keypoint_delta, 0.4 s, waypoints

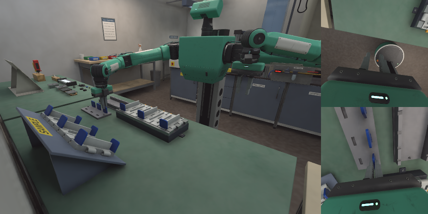R -334 357 887, 0 100 0, 67 0 75, 5. L 355 200 670, 0 100 0, -76 -1 65, 26. Base. Camera 409, 0 38 93, 100 0 0

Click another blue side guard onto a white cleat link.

R506445498502500504496500496 L500500500 B500500500
